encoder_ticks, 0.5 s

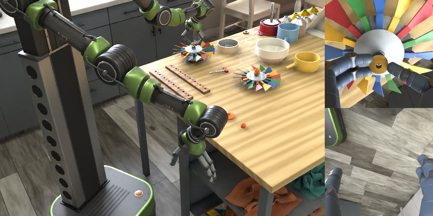R joints -4 55 21 3 -115 4, 659 -172 931, 0 0 -100, 100 0 0, 126, tips 0 -75 146, 12 74 147, -12 74 147. L joints 75 33 54 -35 -107 -64, 169 761 895, 0 0 -100, -97 -26 0, 22, tips 0 21 129, 12 -18 131, -12 -18 130. Torso joints 722. Base. Camera 1101 -972 1810, -46 68 -56, 85 53 -6
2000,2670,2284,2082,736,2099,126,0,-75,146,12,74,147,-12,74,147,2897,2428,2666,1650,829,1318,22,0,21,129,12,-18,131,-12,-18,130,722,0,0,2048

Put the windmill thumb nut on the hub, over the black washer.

2000,2670,2284,2082,736,2099,126,0,-75,146,12,74,147,-12,74,147,2896,2430,2651,1652,838,1326,7,0,17,126,12,-13,129,-12,-15,129,722,0,0,2048
